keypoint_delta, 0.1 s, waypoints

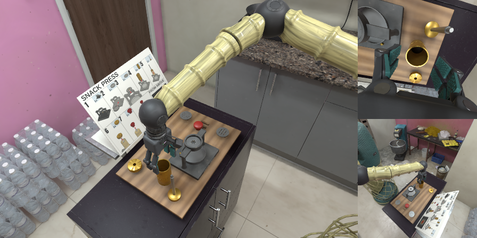R -101 733 506, -1 100 -1, -63 -1 -77, 79. Camera 901, -4 72 69, 100 5 0

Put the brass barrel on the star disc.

R500501500
